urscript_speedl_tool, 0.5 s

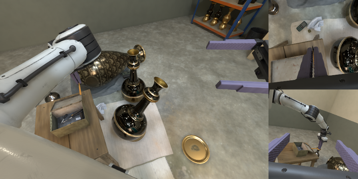R 222 200 262, -99 7 13, 12 -18 98, 128. L -345 535 516, -6 99 13, 93 0 38, 5. Head 20 50. Camera 1106, 0 76 64, 100 0 0

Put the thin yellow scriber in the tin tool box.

speedl(in_tool([0.000, 0.000, 0.000, 0.00, 0.00, 0.00]), a=5) # right
rq_move(0) # right
speedl(in_tool([-0.104, -0.024, -0.048, -0.09, 0.00, 0.65]), a=5) # left
rq_move(255) # left
set_head([0.00, 0.00])
